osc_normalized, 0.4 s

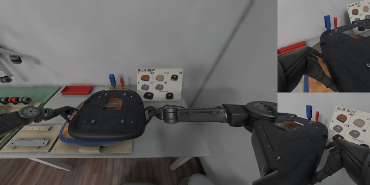R 481 -49 928, -2 49 -87, 100 3 -1, 62, tips 14 -12 103, 14 89 103, 5 37 62, -9 33 56, -18 33 50. L 479 417 929, -1 -48 -88, -100 1 0, 58, tips 13 9 104, 14 -85 105, 5 -36 62, -8 -34 56, -18 -33 50. Base. Head 0 42. Camera 138 1 1442, 74 0 -67, 0 -100 0

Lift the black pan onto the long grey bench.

[-0.009, -0.563, 0.000, 0.000, 0.000, 0.000, -0.18, -0.017, 0.009, 0.006, -0.008, -0.037, 0.008, 0.000, 0.000, 0.000, 0.000, 0.000, 0.000, 0.000, 0.000, 0.000, -0.006, -0.567, -0.005, 0.000, 0.000, 0.000, -0.04, 0.000, 0.007, -0.003, 0.000, 0.000, 0.000, 0.000, 0.000, 0.000, 0.000, 0.000, 0.000, 0.000, 0.000, 0.000, 0.000, 0.000, 0.000, 0.000, 0.000]
